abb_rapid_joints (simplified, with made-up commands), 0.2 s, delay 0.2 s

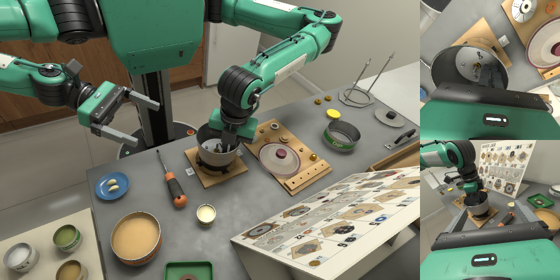R joints 129 72 -137 139 3 -13 -89, 507 -168 183, 63 73 -26, 76 -65 0, 110. L joints 94 21 -93 94 93 -88 28, 581 25 64, 0 0 -100, 71 70 0, 8. Torso joints 538. Base. Camera 906 -230 550, -58 35 -74, 46 89 6
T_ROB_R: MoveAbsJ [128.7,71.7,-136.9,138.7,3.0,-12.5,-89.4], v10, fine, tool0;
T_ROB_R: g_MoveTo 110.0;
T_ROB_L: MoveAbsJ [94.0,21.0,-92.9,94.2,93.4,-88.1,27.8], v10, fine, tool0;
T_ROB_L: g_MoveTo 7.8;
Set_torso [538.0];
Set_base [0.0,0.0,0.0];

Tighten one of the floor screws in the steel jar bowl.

T_ROB_R: MoveAbsJ [125.7,72.1,-135.2,138.6,1.1,-12.9,-89.0], v60, fine, tool0;
T_ROB_L: MoveAbsJ [92.6,21.2,-92.2,94.2,92.4,-88.3,-25.0], v30, fine, tool0;
T_ROB_L: g_MoveTo 0.0;
Set_torso [546.2];
Set_base [0.0,0.1,0.0];
